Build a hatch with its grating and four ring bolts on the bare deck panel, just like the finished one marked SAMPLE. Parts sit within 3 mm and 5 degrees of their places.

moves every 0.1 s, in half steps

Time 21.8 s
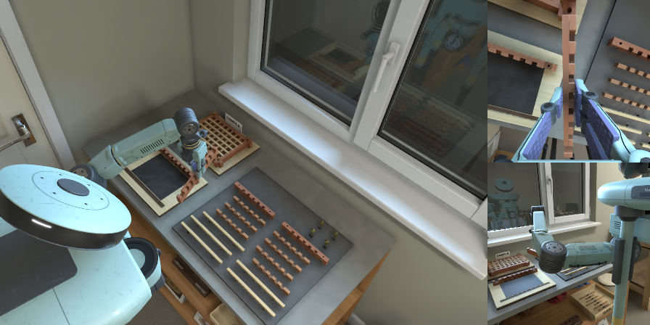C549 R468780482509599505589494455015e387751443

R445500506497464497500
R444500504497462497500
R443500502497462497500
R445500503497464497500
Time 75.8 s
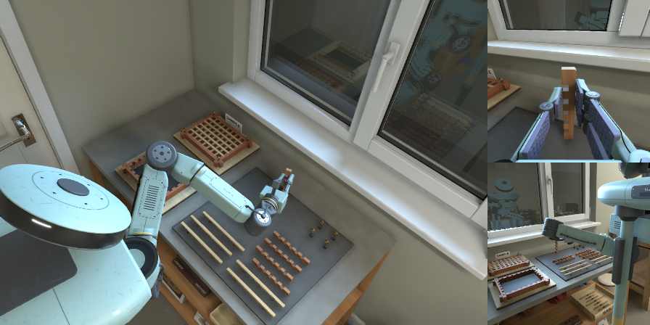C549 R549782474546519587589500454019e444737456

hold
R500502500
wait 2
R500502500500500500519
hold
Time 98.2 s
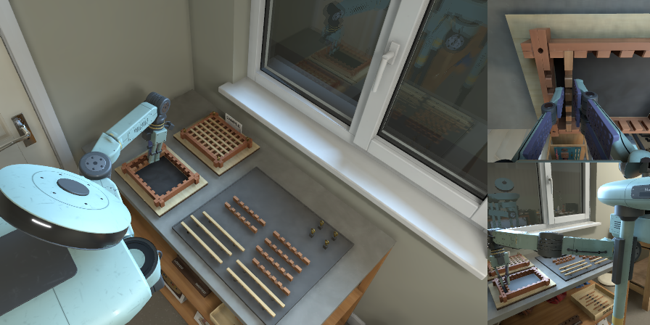C549 R421802518482597483568500426015e395742446

R501474501
R514458491500504500500
R536450474499510499500
R553458459499518499512
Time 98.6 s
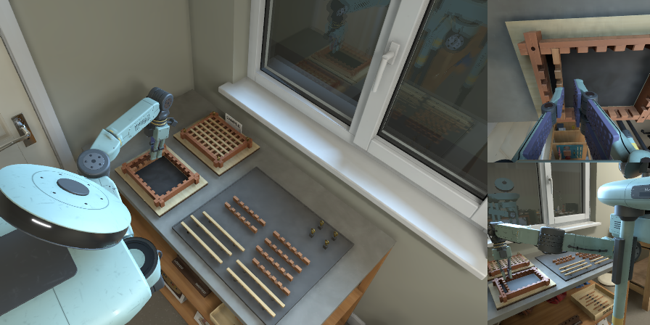C549 R426794515481597483564499423015e396737445

R558472456497526497500
R558486456496530496500
R560494454496532496500
R560498454496532496500
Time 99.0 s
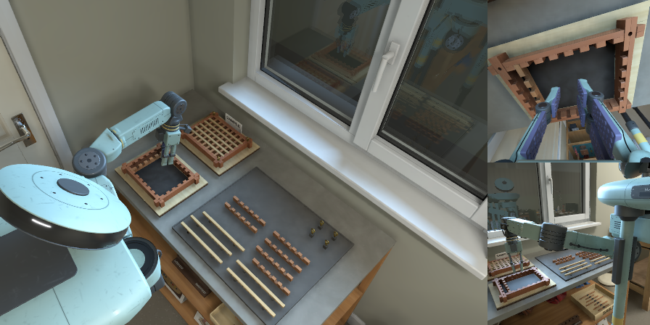C549 R438791505480597486545496411027e394734443

R558500456496532493500
R560500457496532493500
R561500456497532494500
R561500456497532494500
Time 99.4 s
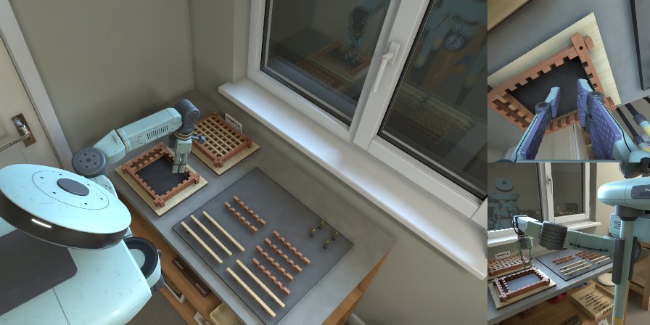C549 R451791496481597489523493403027e395733443

R560500454496532493500
R560500454497532492500
R558500456498532493500
R560502457498532493500
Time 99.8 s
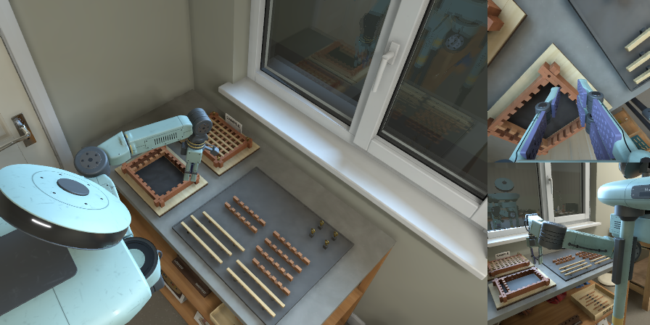C549 R463791486483598492499491400027e396733444

R560500457498532493500
R561500456498532493500
R558500456498532493500
R560500454500532492500
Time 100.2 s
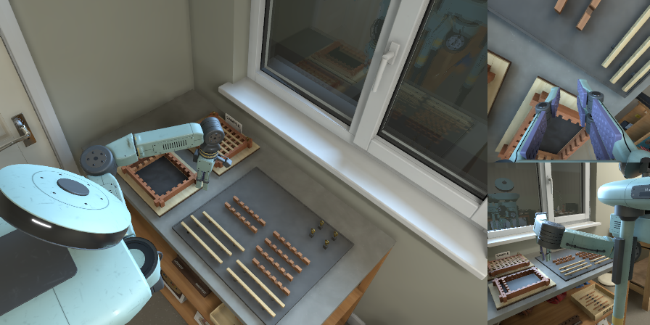C549 R474791478486599494477491403027e400734447

R560500454500532492500
R561500456500532492500
R561500456500530492500
R560502457500530492500
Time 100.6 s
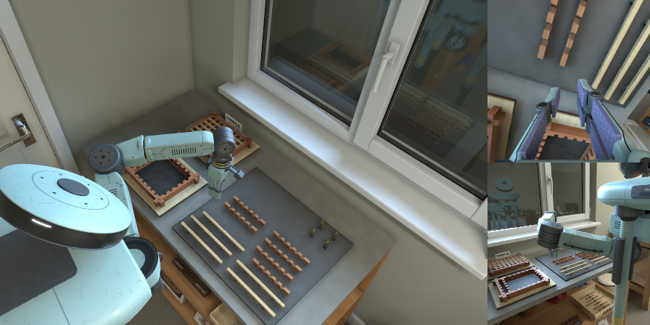C549 R489791467491600498453494412027e405735449

R558504456500532492500
R561506456501534490500
R561508456501532490500
R558516456500528492500
